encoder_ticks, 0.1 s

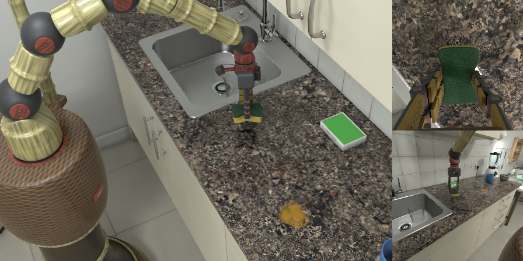R joints -36 33 28 70 -1 48 17, 587 397 992, 1 -1 -100, 32 -95 1, 44. Torso joints 327. Camera 973 -871 2252, -29 64 -71, 94 34 -8
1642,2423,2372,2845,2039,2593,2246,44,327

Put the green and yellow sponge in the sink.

1587,2411,2379,2859,2045,2585,2365,42,327
